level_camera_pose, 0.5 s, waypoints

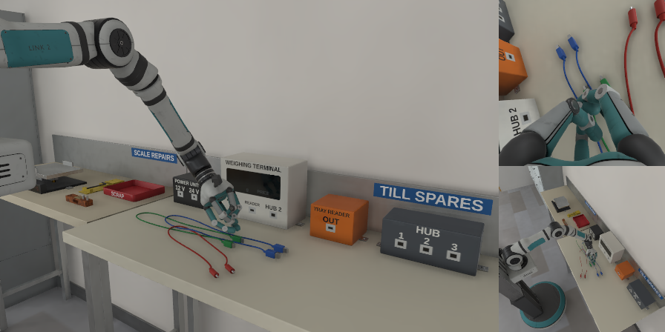R -36 386 997, 55 74 -39, -61 67 43, 26, tips 0 30 95, -4 2 130, 10 14 147, -9 13 147, 15 6 113. Base. Camera 438, 0 21 98, 100 0 0
R491597499555574461439567543026t500500500i500500500m500500500r500500500l500500500 B500500500

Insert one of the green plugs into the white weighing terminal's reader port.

R493601498555574461439567543024t500498505i488503485l503500497
